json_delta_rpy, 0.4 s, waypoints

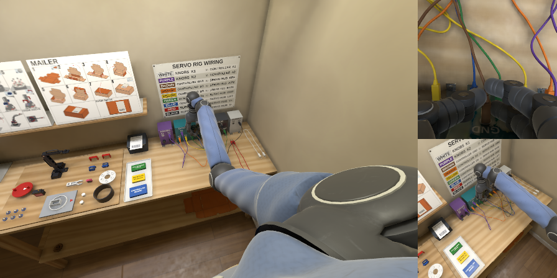R 923 -472 102, 0 0 -100, 33 94 0, 0, tips 0 -13 175, 15 5 177, -15 13 178. Base. Head -34 45. Camera 125 -51 944, 59 -39 -71, -55 -83 0

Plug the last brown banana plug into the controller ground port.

{"arm": {"position": {"x": -0.6, "y": -0.7, "z": 0.1}, "rotation": {"roll": -0.1, "pitch": -0.1, "yaw": 0.2}, "grip": 0.11, "thumb": {"thumb_x": 0.0, "thumb_y": -9.2, "thumb_z": 2.0}, "index": {"index_x": 0.0, "index_y": 15.7, "index_z": 1.9}, "middle": {"middle_x": 0.0, "middle_y": 6.7, "middle_z": 0.2}}, "base": {"forward": -0.1, "left": 0.0, "turn_left": 0.0}, "head": {"pan": 0.1, "tilt": 0.0}}
